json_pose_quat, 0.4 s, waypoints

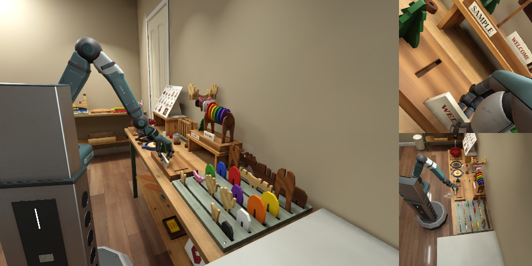R 158 -442 852, -11 -5 -99, 35 -94 1, 16, tips 15 31 124, 24 62 126, 6 62 125. Base. Camera -816 -443 1254, 95 -18 -26, -18 -98 3
{"arm": {"position": [0.158, -0.442, 0.852], "rotation": [0.015, 0.982, 0.177, -0.058], "gripper": 0.016, "thumb": [0.015, 0.031, 0.124], "index": [0.024, 0.062, 0.126], "middle": [0.006, 0.062, 0.125]}, "base": [0.000, 0.000, 0.000]}

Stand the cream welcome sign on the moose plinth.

{"arm": {"position": [0.183, -0.434, 0.856], "rotation": [0.012, 0.983, 0.177, -0.038], "gripper": 0.017, "index": [0.024, 0.063, 0.126], "middle": [0.006, 0.063, 0.125]}}
